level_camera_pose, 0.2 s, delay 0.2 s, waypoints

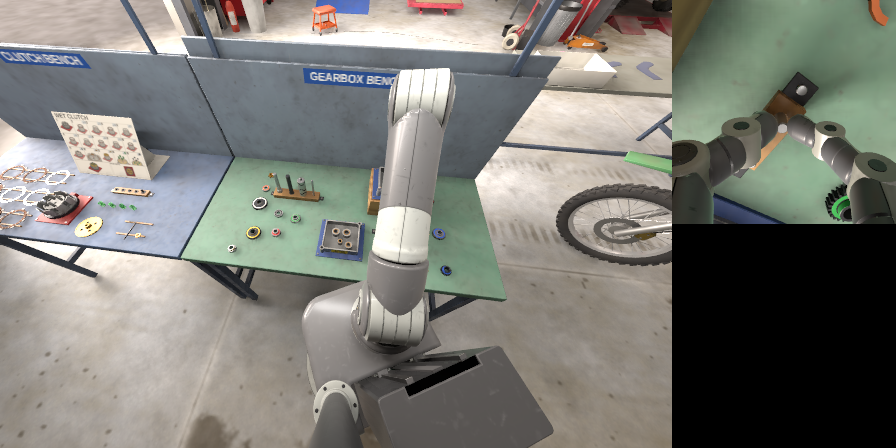R 250 856 514, 4 100 -7, 46 -9 -88, 6, tips 0 -17 176, 30 124 157, 0 12 179, -30 124 157. Base. Head -19 58. Camera 891, 0 84 54, 100 0 0
R562714378504600493546491412006t500500500i500500500m500500500r500500500 B500500500 E500500

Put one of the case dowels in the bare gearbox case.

R562711378504600493546491412000t500509497i500487510m500487493r500487510 B501500500 E505500
